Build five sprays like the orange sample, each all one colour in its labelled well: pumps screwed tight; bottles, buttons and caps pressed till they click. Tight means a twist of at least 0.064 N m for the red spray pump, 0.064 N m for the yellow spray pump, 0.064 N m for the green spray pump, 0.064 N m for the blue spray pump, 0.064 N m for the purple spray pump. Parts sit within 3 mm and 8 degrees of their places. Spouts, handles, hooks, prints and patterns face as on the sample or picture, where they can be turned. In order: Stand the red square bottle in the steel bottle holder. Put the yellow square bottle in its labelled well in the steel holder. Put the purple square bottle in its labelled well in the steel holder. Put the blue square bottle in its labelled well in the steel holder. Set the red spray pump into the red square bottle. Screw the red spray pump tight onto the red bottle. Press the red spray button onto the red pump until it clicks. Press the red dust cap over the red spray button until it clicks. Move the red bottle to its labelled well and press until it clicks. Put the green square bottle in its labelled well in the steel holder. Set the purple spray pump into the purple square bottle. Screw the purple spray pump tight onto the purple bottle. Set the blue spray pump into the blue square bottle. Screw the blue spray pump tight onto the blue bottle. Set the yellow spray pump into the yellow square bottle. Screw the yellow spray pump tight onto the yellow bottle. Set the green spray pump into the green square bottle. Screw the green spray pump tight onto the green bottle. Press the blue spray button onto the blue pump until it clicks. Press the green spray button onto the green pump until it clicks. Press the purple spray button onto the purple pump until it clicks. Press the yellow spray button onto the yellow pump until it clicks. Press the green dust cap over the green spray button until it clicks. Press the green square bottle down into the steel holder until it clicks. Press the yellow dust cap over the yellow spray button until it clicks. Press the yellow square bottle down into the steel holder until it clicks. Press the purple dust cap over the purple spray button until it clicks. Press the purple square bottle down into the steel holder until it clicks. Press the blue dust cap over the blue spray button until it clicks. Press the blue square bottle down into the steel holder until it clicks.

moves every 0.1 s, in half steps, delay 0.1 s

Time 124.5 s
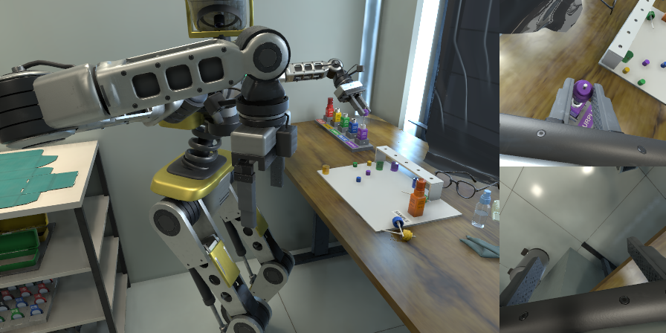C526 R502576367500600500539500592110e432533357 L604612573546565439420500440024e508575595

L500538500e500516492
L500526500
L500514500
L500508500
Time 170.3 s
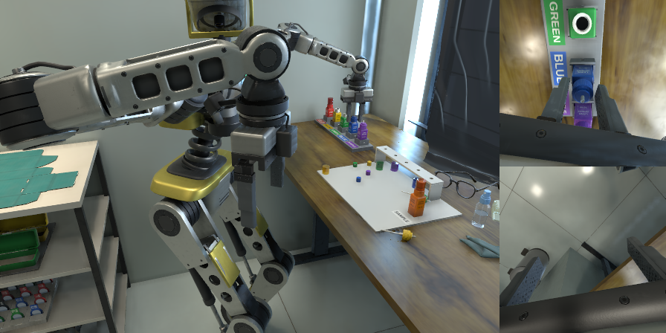C526 R502576367500600500539500592110e432534357 L599624592500600500599500510034e532543596

L500500500500392500500
L500500500500392500500e496506504
L500500500500390500500
L500500500500390500500
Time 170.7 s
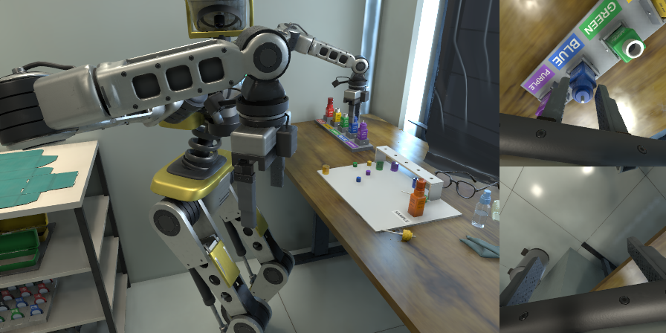C526 R502576367500600500539500592110e432534357 L599624592500600500560500580034e532543596

L500500500500392500500
L500500500500392500500
L500500500500392500500
L500500500500390500500
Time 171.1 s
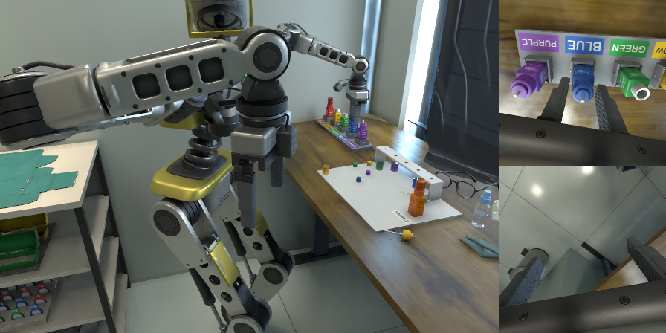C526 R502576367500600500539500592110e432534357 L599624592500600500483500599034e532543596

L500500500500390500500
L500500500500394500500
L500500500500418500500
L500500500500448500500
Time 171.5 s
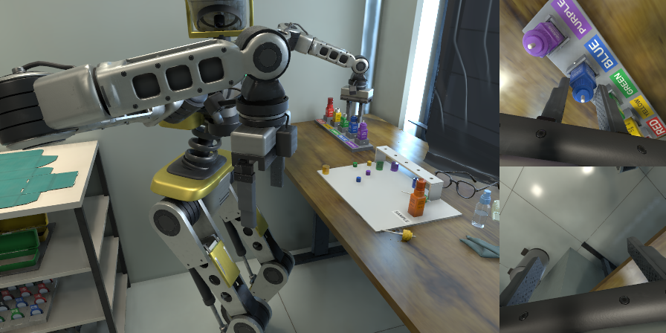C526 R502576367500600500539500592110e432534357 L599624592500600500418500558034e532543596

L500500500500474498500
hold
hold
L500500500500500502486
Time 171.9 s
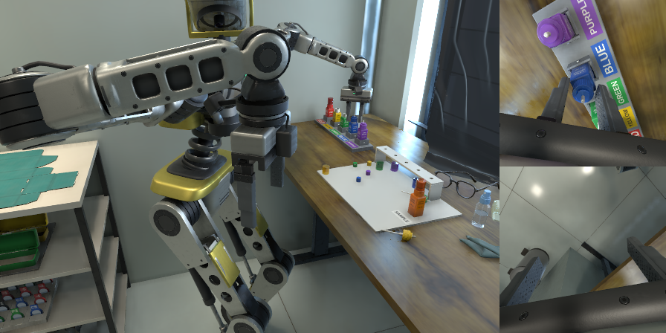C526 R502576367500600500539500592110e432534357 L599624592501600500410501543034e532543596

hold
hold
hold
L500500500500504498500
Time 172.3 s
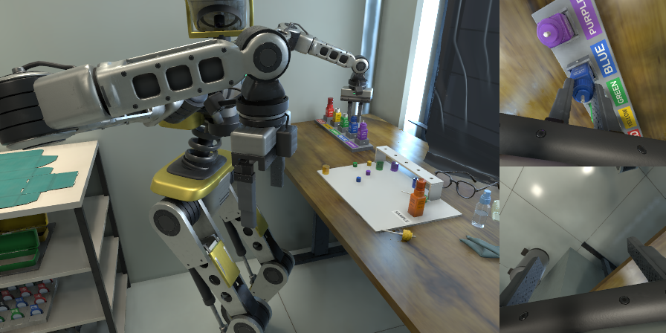C526 R502576367500600500539500592110e432534357 L599624592500600500409500542024e532543596

L500500500500536498500
L500502500500576500500
L500502500500598500500
L500502500500604500500
